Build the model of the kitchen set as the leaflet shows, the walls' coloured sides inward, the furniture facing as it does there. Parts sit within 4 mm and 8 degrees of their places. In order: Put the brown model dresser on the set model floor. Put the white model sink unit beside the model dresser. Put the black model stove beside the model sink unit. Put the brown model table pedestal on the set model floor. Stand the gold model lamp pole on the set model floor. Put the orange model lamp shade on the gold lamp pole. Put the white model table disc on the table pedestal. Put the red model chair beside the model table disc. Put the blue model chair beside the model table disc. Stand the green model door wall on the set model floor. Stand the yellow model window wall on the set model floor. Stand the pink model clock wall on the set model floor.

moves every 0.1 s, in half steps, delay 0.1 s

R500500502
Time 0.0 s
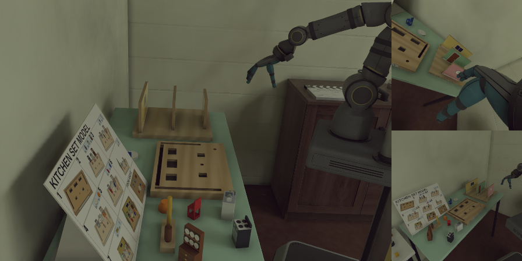C525 R567596585500600500408500540081t513490603i518589604m503590605e659523546

B504500504
B514502515
B527504530
B541506544
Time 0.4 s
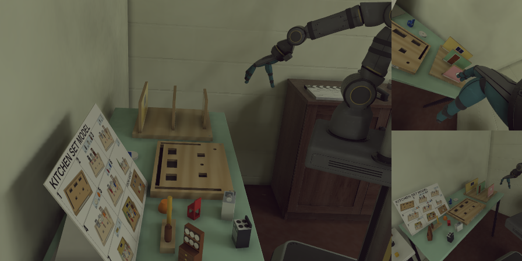C525 R561596583500600500407500536081t513490603i518589604m503590605e653523548

B552508555
B559510563
B563511569
B564512570
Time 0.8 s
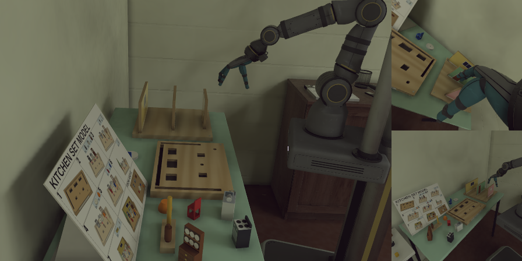C525 R536596573500600500402500522081t513490603i518589604m503590605e637523551

B562511567
B556510561
B547507551
B536505538
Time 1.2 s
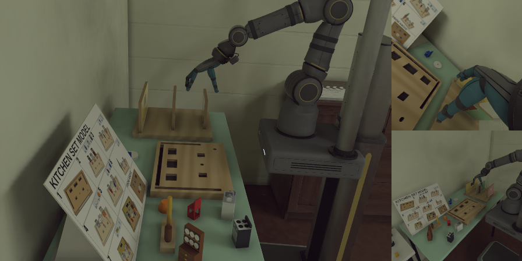C525 R505596553500600500400500502081t513490603i518589604m503590605e606523552

R502498500 B522503524
hold
hold
hold
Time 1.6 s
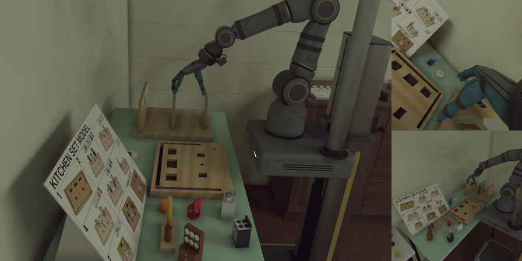C525 R499596548500600500400500497081t513490603i518589604m503590605e599523551

hold
hold
hold
hold
R500504474500496500500t500504501i500497501m500496500
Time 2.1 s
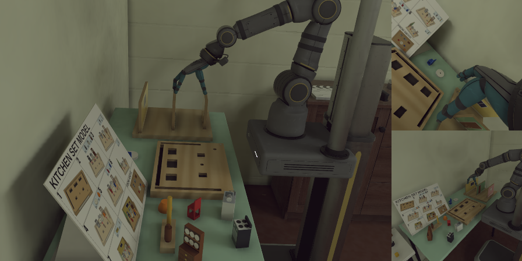C525 R500596548500600500400500498081t513490603i518589604m503590605e600523551

R502510444500490500500t500509501i500491501m500491500
R504516408500484500500t500511501i500489501m500488500
R505520388500480500500t500513500i500488500m500488500
R504522374500478500500t500511500i500490500m500488500
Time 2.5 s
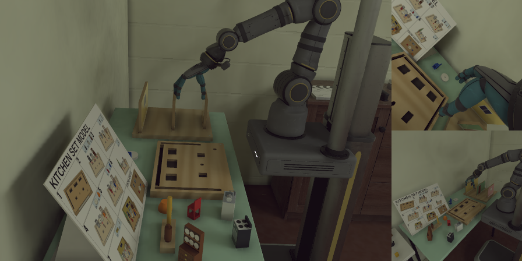C525 R500598534500600500401500490064t513501605i518577606m503578605e598523550

R505522368500476500500t500511500i500489500m500488500
R507522368498476500500t500513500i500489500m500488500
R507522368498476500500t500512500i500489500m500489500
R507522368498476500500t500505500i500498500m500499500
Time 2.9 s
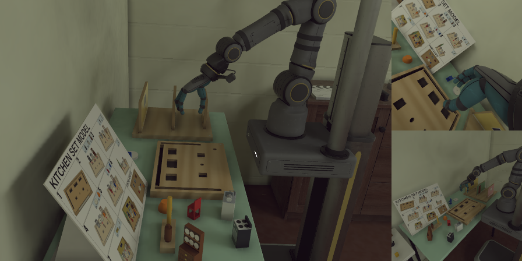C525 R501602511500600501403500476036t513515605i518564606m503564605e592522547

R505522368498476500500t501516497i500490498m500494499
R505522368498476500500t500502500i500497500m500497500
R505522368498476500500t501509498i500492499m500495499
R507522368498476500500t500495501i500501501m500499500
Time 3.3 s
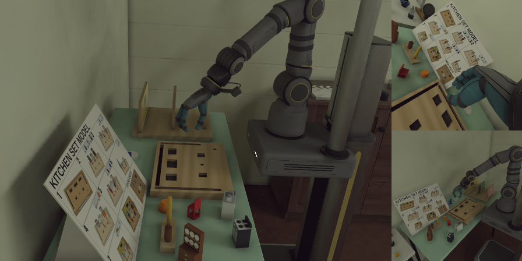C525 R502606487500600501408500462023t513523604i518558605m504559605e580522542

R507522368498476500500
R507522368498476500500t499495501
R505522368498476500500
R505522370500476500500
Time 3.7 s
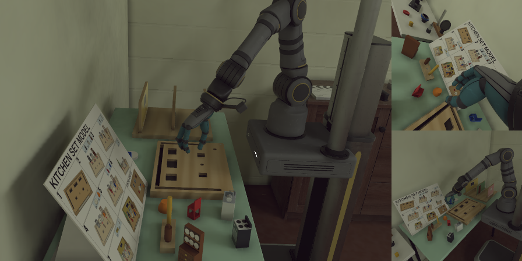C525 R504610463500600500414500449027t513520604i518559606m503559605e566526535

R505522370500476500500
R505522370500476500500
R505522370498476502500
R505522370498476502500
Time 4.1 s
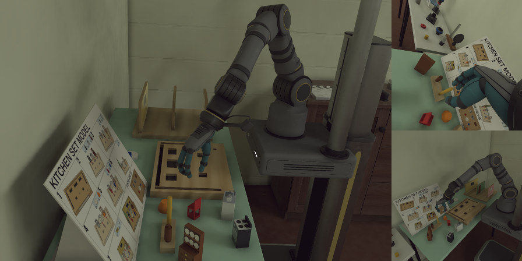C525 R505614440501600501423501437027t513519604i518559606m503559605e554535523

R504522372498476502500
R504526378500476500500
R503532392500478500500
R501540426
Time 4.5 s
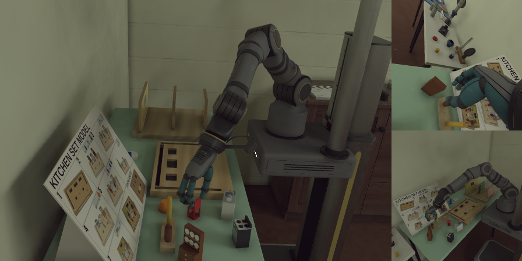C525 R506619417501600501432501426027t513519604i518559606m503559605e547549509

R500544462
R499532488498498502500
hold
hold
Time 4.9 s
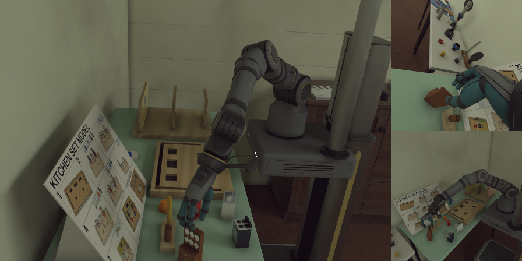C525 R506625412500600500435500424027t513519604i518559606m503559605e546555504

hold
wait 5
R500496504
hold
hold
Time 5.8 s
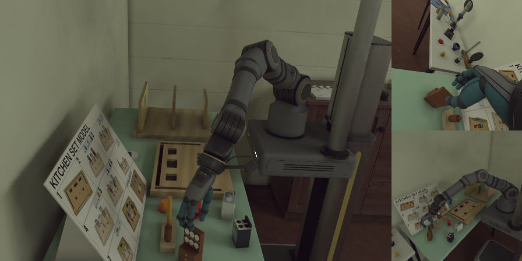C525 R506625412500600500435500424027t513519604i518559606m503559605e546555505

hold
R496516506
R493532510
R493544510
R496540506
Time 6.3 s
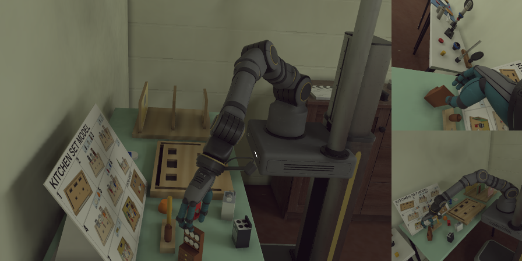C525 R505629413500600500435500424027t513519604i518559606m503559605e546556504

R500526502
R500512502
hold
Rt500503500i500496499m500498500
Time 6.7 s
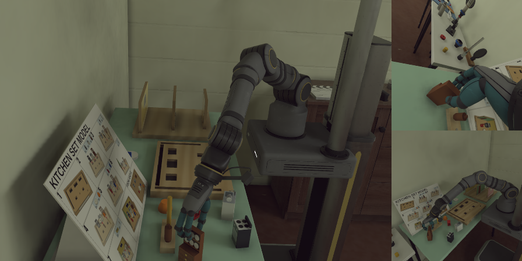C525 R505633413500600500435500424027t513519604i518559606m503559605e546557504

Rt500506500i500493499m500496500
Ri500494500m500496500
Rt500505500i500496500m500496500
Rt500504500i500496500m500496500
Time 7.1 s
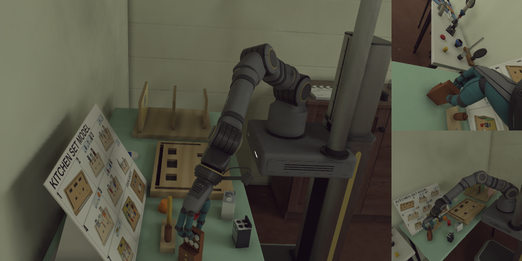C525 R505633414500600500435500424017t513524604i518553605m504556605e546557504

Rt500504500i500495500m500496500
Rt500504500m500496500
Rt500499500i500501500m500496500
Rt500501499i500499499
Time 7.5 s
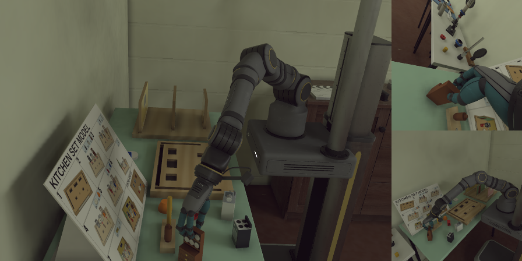C525 R505633414500600500435500424012t513527605i518550606m504551605e546557504

Rt501506498i500495498m500500499
Rt501512497i500493498m500499499
Rt501513496i499492498
Rm500497499
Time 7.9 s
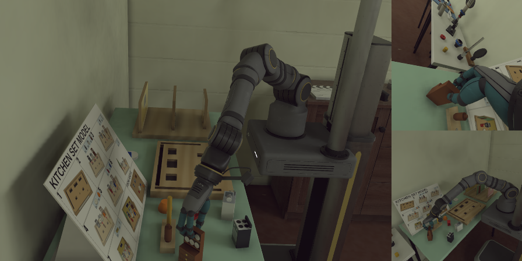C525 R505633414500600500435500424011t513527604i518550605m503551605e546557504

Rt501511497
Ri500491497
hold
hold
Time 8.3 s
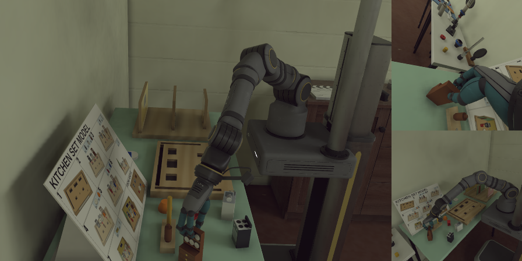C525 R505633414500600500435500424010t512528604i518549605m503551605e546557504

R500472502
R500444502
R500408506
R497390514
